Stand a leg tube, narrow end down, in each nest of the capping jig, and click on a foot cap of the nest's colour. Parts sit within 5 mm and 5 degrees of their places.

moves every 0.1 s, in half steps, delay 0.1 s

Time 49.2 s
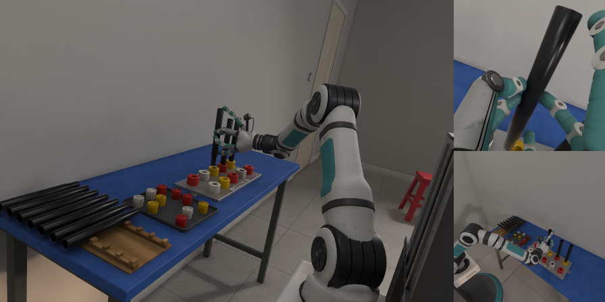C515 R503567570408503539533557575066t500482646i597468640m512517647r450568647l483494647e568515457

R511504526499504504500
hold
R501496496500502500500
hold
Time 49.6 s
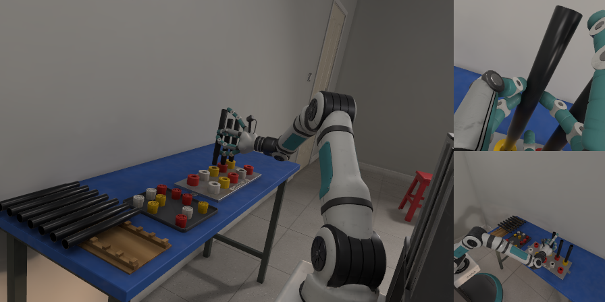C515 R505568573409501541534558574066t500482646i597468640m512517647r450568647l483494647e568517459

R500498497
hold
hold
hold
R500496494
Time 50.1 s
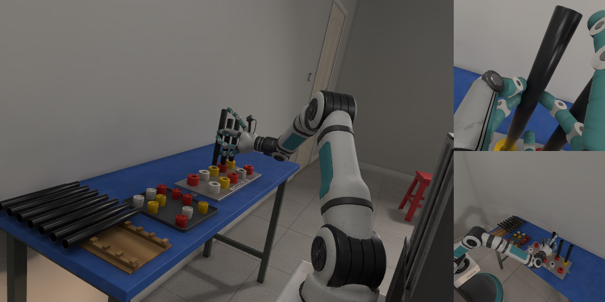C515 R504568573409501541534558574066t500482646i597468640m512517647r450568647l483494647e568517459

hold
hold
hold
R497504497500498497500
R496510496500498494500
